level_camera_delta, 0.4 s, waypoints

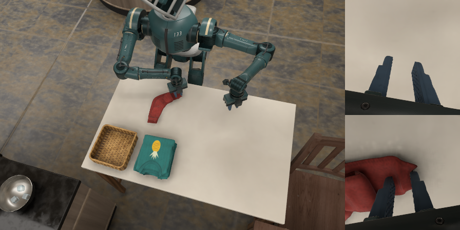R -77 1392 868, 0 100 0, 95 0 32, 24. L 221 1254 689, 0 100 0, 95 0 32, 30. Base. Camera 1407, -7 88 46, 100 8 0

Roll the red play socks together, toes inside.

R494502498500500499486 L500500500 B500500500
